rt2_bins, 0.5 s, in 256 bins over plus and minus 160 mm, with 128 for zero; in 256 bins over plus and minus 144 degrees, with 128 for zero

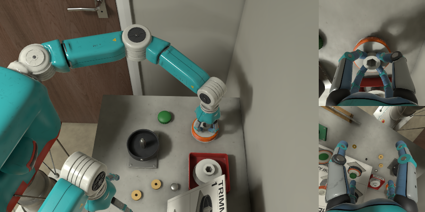R 418 -27 1030, 0 0 -100, 0 100 0, 126, tips 0 -73 123, 72 0 123, 0 72 123, -72 0 123. L 579 396 826, 0 1 -100, 51 86 1, 31, tips 0 23 121, 23 0 121, 0 -22 122, -22 0 122. Camera 657 -174 1830, -22 49 -84, 93 36 -4

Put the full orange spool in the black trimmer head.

0 128 128 128 128 128 128 0 128 128 128 128 128 128 128 128 128 128 128 128 124 124 184 128 128 126 221 128 128 128 128 128 128 128 128 128 128 128 128
